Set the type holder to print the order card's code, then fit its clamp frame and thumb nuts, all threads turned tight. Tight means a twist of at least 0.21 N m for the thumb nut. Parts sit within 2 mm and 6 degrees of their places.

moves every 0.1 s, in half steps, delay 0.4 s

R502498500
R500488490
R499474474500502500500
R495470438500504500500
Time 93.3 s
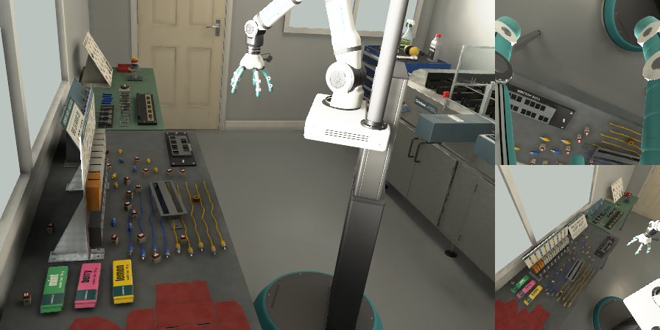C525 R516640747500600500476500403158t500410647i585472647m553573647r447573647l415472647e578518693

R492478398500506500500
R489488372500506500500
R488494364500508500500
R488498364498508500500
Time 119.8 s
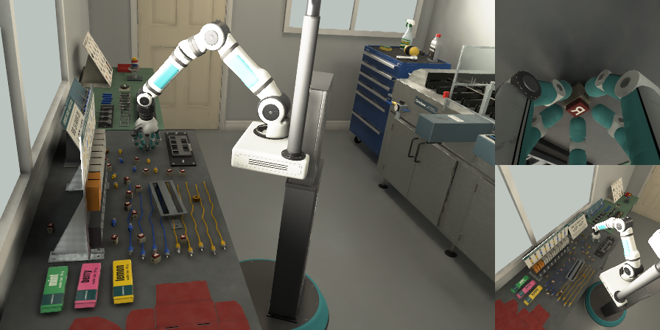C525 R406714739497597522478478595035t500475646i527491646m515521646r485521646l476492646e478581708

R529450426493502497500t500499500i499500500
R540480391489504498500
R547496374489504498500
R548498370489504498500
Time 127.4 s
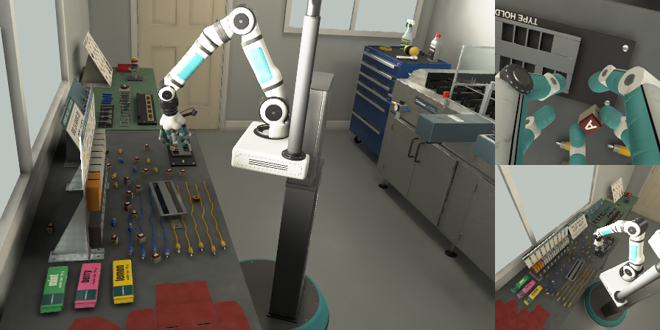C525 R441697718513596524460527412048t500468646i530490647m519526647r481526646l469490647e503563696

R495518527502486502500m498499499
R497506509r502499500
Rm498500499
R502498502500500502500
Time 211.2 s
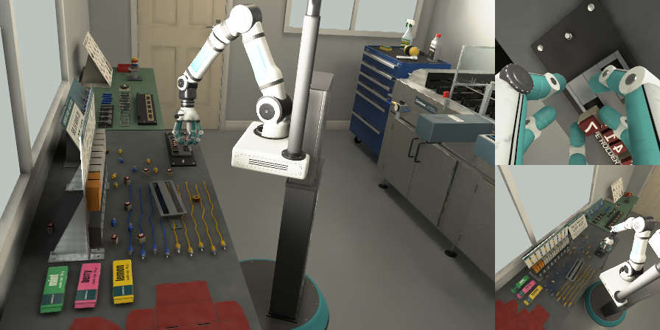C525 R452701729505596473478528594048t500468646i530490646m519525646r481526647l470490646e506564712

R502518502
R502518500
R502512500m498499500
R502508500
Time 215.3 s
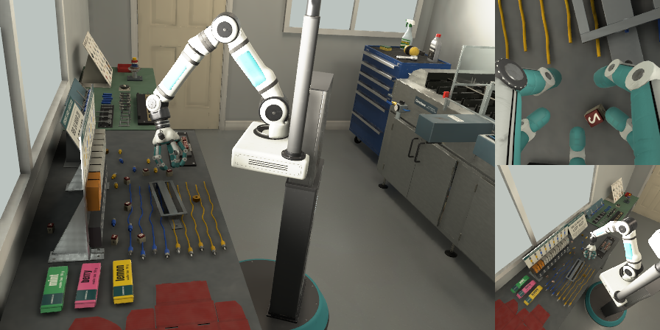C525 R443706676530588464444547569062t500461646i537488646m523531647r477532647l463488646e489571695

R503530504r503495500
R502522502t500504500i496501500m497496500r503496500l504501500
R504512501500498500500t500504500i496501500m497497500l504501500
Rt500501500i499500500m499499500r502498499l501500500
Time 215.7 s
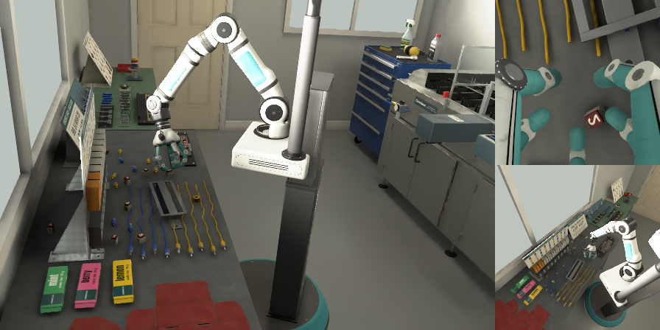C525 R443708676529588464444547569061t500462646i537488646m523531647r477531647l463488646e488571695

Rr501499500
Rt500501500i499500500m499499500r501498499l501500500
Rt500501500
hold
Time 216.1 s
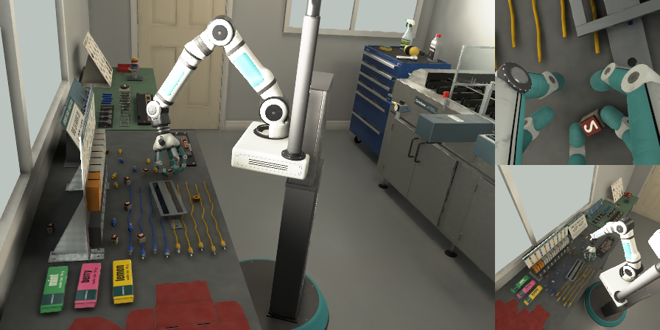C525 R443712676530588464444547568050t500467646i532490646m520527647r480526647l468490646e484574695

Rr501499500
R502494502
R500478502
R501458504500496500500
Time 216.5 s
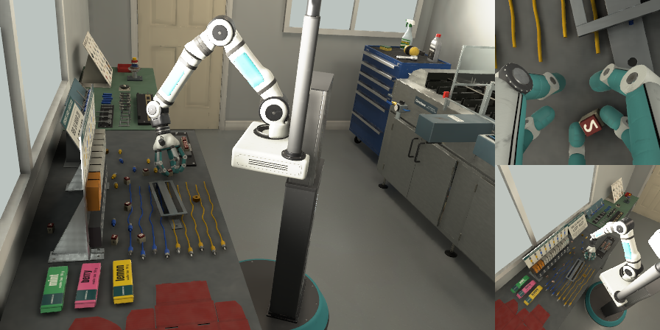C525 R443712676530588464444547568049t500467646i531490646m519526647r481525646l469490646e484574695

R501436516500478500500
R498426533500456500500
R495444550500432500500
R494472560500416500500
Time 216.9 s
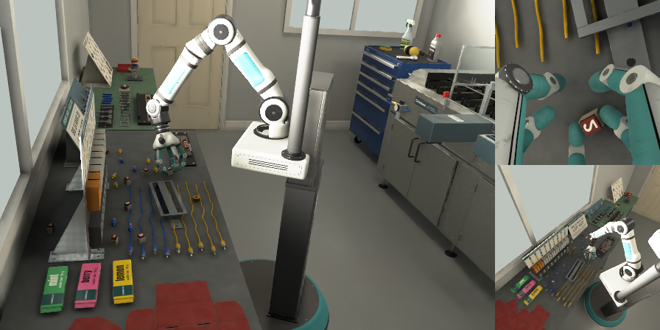C525 R443709676530588464444547568048t500467646i531490646m519526647r481525646l469490646e485573695

R495490564500410498500
R495496566500408498500
R498500567500408500500
R499500565502408500500
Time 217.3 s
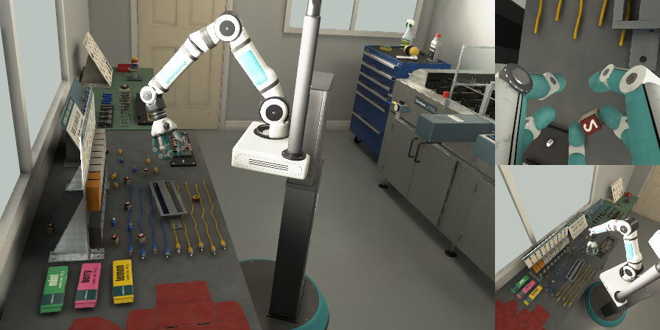C525 R443697685541589478422546542048t500467646i531490646m519526647r481525646l469490646e490570695

R499500565502406500500
R497500565500406502500
R498500567500408502500
R500500567502408500500
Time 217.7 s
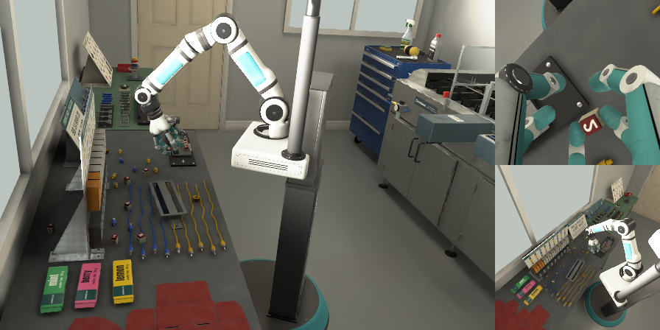C525 R442696698547588504412547491048t500467646i531490646m519526647r481525646l469490646e487572693

R500500567502408500500
R500500567500408500500
R502500567500408500500
R503504562500414502500
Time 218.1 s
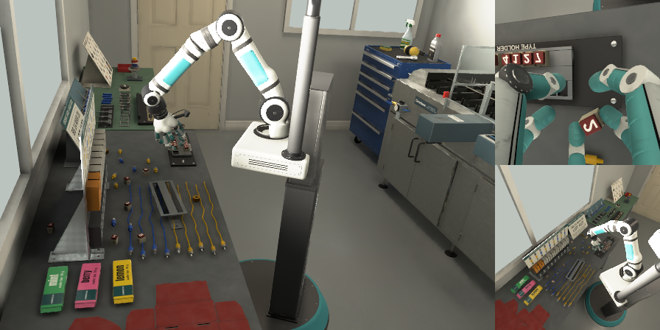C525 R440696715530588535443547432048t500467646i531490646m519526647r481525646l469490646e492568692

R502516546500436502500
R503524528500462500500
R502518512500482500500
R503506504
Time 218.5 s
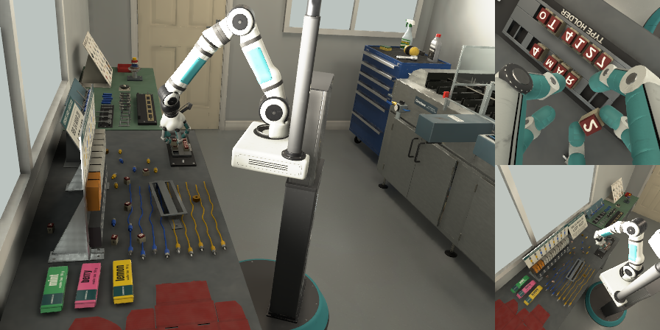C525 R439696729502588547498547412048t500467646i531490646m519526647r481525646l469490646e502563694

hold
hold
hold
R502506502
